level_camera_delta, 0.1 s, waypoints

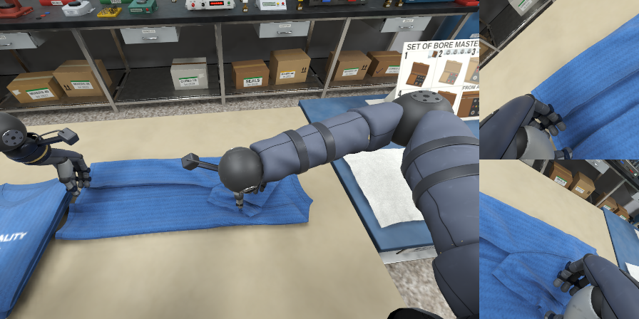R 9 472 289, -4 99 -13, 27 14 95, 36, tips 14 21 124, 21 72 126, 4 72 125, -13 73 121, -28 74 110. L -430 476 319, 5 93 -37, 12 -37 -92, 24, tips 15 -27 125, 21 -66 126, 4 -66 125, -12 -67 122, -28 -69 109. Base. Head -7 49. Camera 550, 0 75 66, 100 0 0

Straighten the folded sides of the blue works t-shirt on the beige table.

R494509505509506497499t500500500i500500500m500500500r500500500l500500500 L500501500500500500499t500499500m500500500r500500500l500500500 E505500
